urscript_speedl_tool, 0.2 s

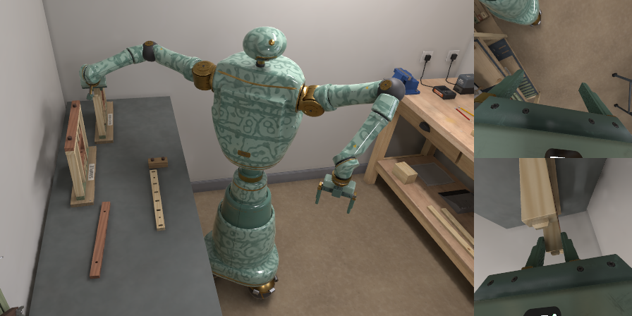R -626 921 1742, -17 70 69, -97 1 -24, 31. L 439 1013 1093, 0 100 0, 93 0 -36, 110. Base. Camera 2021, 4 60 80, 100 -7 0

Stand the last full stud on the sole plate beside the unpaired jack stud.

speedl(in_tool([-0.002, 0.004, 0.030, 0.00, 0.00, 0.00]), a=5) # right
rq_move(206) # right
speedl(in_tool([0.000, 0.000, 0.000, 0.00, 0.00, 0.00]), a=5) # left
rq_move(0) # left
set_base([0.000, 0.000, 0.00])
